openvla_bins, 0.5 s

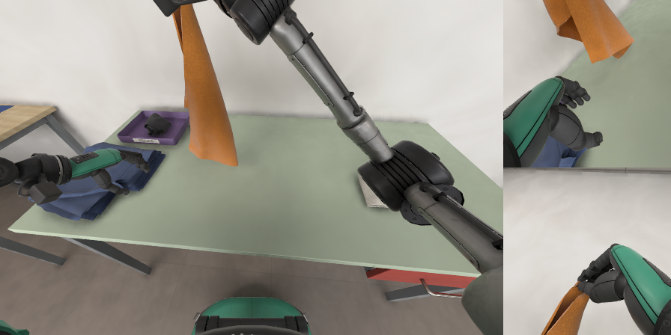R -131 -329 291, -56 -28 78, -23 -85 -47, 0, tips 16 41 124, 22 51 126, 4 50 126, -11 42 119, -28 49 109. L -322 33 461, 17 52 84, -44 80 -41, 59, tips 15 -10 124, 21 -84 126, 4 -84 125, -12 -85 121, -27 -85 109. Base. Head 0 40. Camera 1296, 0 -68 -73

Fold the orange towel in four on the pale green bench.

128 128 128 128 128 128 0 128 128 128 128 128 128 128 128 128 128 128 128 128 128 128 132 95 135 92 163 98 166 128 128 128 128 128 128 128 128 128 128 128 128 128 126 128 128 128 128 128 128
